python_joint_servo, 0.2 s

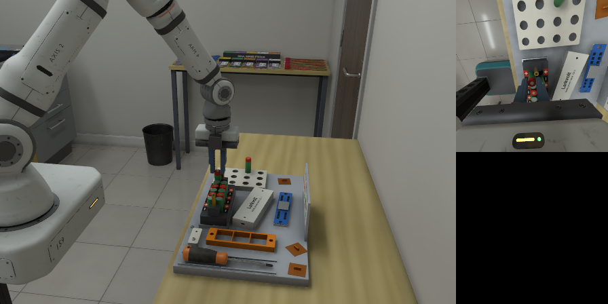R joints -40 34 112 0 35 130, 438 318 923, 0 0 -100, 100 0 0, 17. Torso joints 548. Base. Camera 613 -664 1440, -13 90 -42, 99 15 0
arm.servo_j([-0.701, 0.590, 1.948, -0.004, 0.607, 2.272])
arm.gripper.move(0.017)
torso.move(0.548)
base.move(0.000, 0.000, 0.000)

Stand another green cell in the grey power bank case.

arm.servo_j([-0.701, 0.621, 1.951, -0.004, 0.572, 2.272])
arm.gripper.move(0.013)
